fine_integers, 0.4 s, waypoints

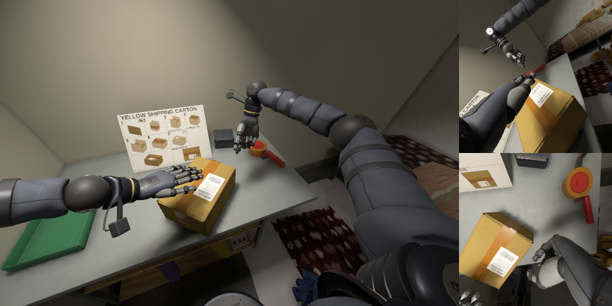R 552 -201 1017, -58 62 -53, 36 -38 -85, 10, tips 15 29 124, 15 64 126, 7 43 74, -10 40 66, -22 39 60. L 436 42 972, 11 -24 -96, -37 89 -26, 30, tips 56 -104 74, 27 -143 97, 4 -153 102, -17 -145 98, -40 -123 85. Base. Head -19 41. Camera 128 -26 1399, 71 -24 -66, -32 -95 0
55168,-20072,101741,-20057,-7927,4329,970,1525,2923,12407,1498,6443,12555,669,4343,7416,-987,3993,6592,-2153,3867,5978,43569,4179,97155,-6024,29976,-4007,2952,5581,-10350,7414,2689,-14316,9714,434,-15289,10222,-1731,-14481,9761,-4003,-12257,8471,0,0,0,-3284,7224

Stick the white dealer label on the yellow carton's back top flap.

55218,-20090,101679,-20032,-7893,4393,965,1534,2998,12400,1547,6435,12569,663,4357,7423,-991,3986,6595,-2129,3865,5977,43555,4136,97080,-6006,30054,-3933,2928,5580,-10353,7406,2698,-14329,9699,445,-15320,10169,-1740,-14488,9726,-3991,-12297,8480,4,0,-8,-3281,7224
